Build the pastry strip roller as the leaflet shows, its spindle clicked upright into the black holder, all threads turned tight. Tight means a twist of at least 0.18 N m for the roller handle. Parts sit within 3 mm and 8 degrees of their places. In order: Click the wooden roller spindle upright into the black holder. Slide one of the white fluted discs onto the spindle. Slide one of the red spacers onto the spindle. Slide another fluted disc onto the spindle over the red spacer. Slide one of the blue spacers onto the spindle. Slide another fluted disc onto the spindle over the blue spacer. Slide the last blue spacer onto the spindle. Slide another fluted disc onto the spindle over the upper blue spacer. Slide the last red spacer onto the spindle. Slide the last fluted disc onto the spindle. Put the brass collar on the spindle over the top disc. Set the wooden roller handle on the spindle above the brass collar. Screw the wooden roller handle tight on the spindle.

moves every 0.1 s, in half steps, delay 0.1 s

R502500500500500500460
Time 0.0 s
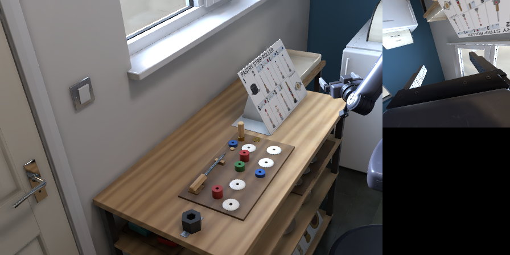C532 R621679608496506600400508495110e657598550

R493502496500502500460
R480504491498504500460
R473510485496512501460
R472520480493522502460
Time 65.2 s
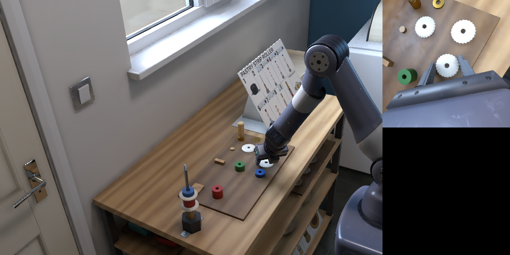C532 R548742568490584553598500519056e582616515

R500500500500500502490
hold
hold
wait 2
R502486499
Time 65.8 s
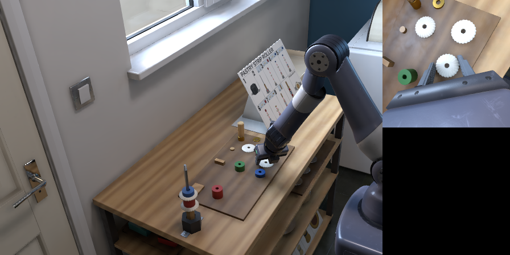C532 R547742568489584553598500519056e582616515

R499468496500498500500
R486446484502492500500
R470430472502484500500
R457430456500476500500
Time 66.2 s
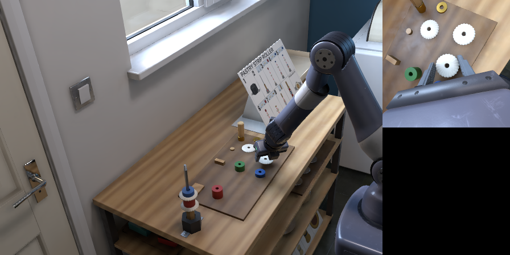C532 R546736566488584553598500522056e585612511

R446434445500470500500
R442442442500468500500
R439444441500468500500
R437444439500468500500
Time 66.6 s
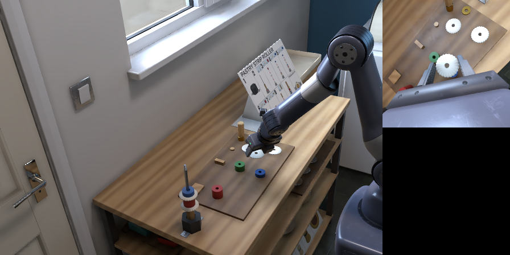C532 R535721555477584550591500542056e593605499

R439446439500468500500
R440446437500466500500
R436446434500466500500
R438448435498466500500
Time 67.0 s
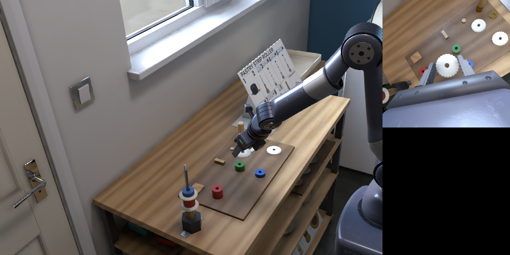C532 R521709541466584543578499563056e597601491

R440448437498466501500
R439446439500466502500
R438446437500466500500
R438448435500466500500
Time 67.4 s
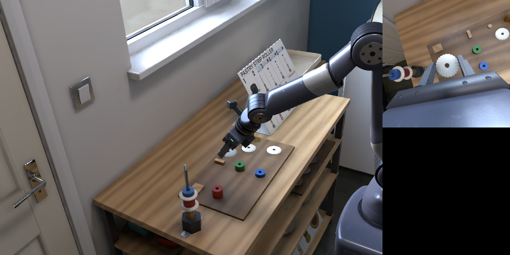C532 R507698526456584532559500581056e600600487

R438448435500466500500
R438448435500466500500
R438450435500468502500
R439454433500468502500
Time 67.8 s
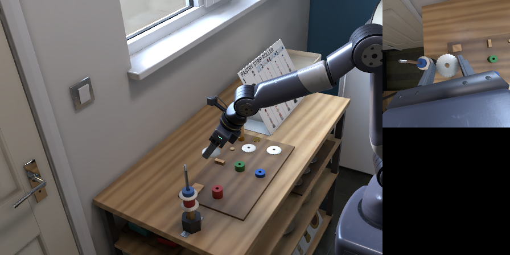C532 R494686511450584520537499593056e598600484

R439458433498468500500
R445470441498474500500
R453484449500482502500
R469496467500490502500
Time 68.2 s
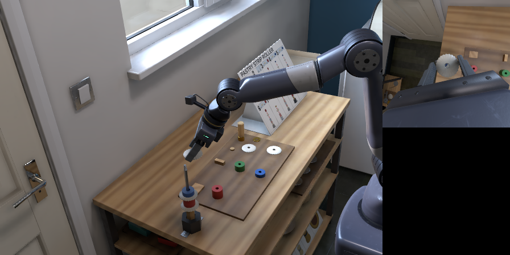C532 R480678496447584508514500599056e592603483

R480502481
R494502492
hold
R504498501
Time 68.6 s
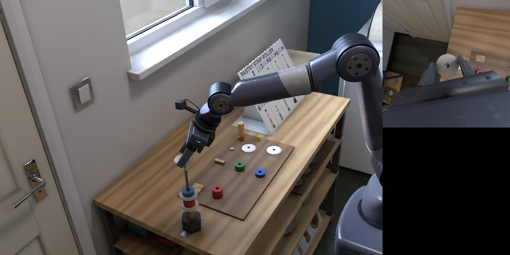C532 R475678491446584505510500600056e588604482

hold
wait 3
R503498503
hold
hold
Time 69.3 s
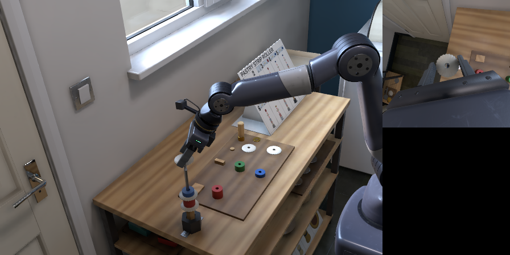C532 R475678491446584505510500600056e588604482

hold
R504506501
R504516501500500498500
R502524500
R502526500
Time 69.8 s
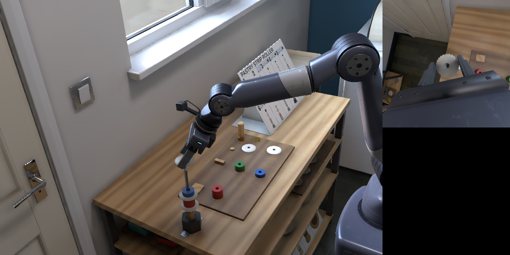C532 R476680491446584505510500599056e588604482

R502526500
R504528501
R502538500
R502548500
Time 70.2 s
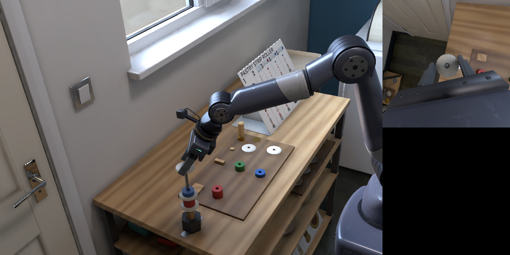C532 R476686491447584505510500599056e586605482

R502560500
R504564501
R504554501
R504542501
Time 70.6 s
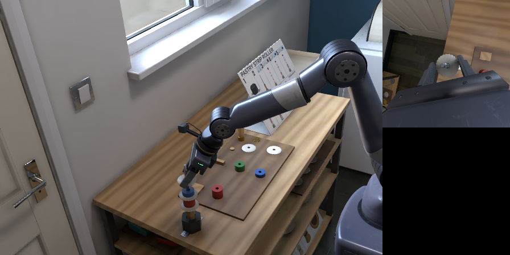C532 R475697491447584506510500599056e581608483

R502524500
R502512499500500500515
R502504499
hold
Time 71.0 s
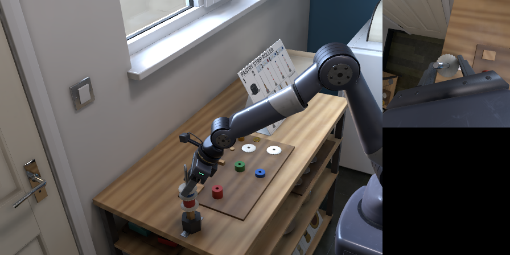C532 R476705491447584506510500599057e578610483

hold
hold
hold
R516488502
R532480502
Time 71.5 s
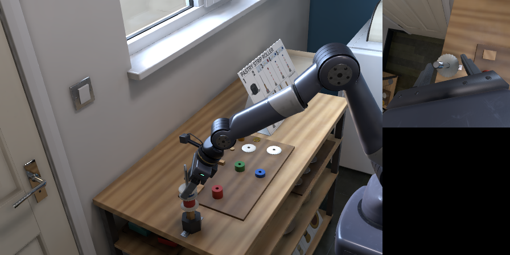C532 R476706491447584506510500599071e578610483

R556478516499504498500
R576486534500510494480
R582498550500516492500
R583512562499518489500
